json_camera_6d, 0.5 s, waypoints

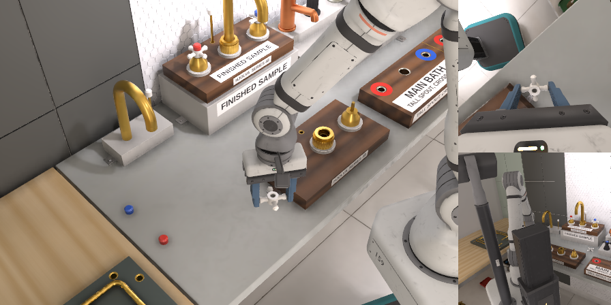R 86 88 1059, 3 71 71, -98 14 -10, 57. Base. Camera 894, -3 -70 -71
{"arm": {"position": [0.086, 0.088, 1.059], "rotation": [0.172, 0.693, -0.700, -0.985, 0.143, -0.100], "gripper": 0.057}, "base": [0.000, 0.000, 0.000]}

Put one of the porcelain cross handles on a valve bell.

{"arm": {"position": [0.128, -0.024, 1.086], "rotation": [0.606, 0.548, -0.576, -0.795, 0.450, -0.407], "gripper": 0.047}, "base": [0.000, 0.000, 0.000]}
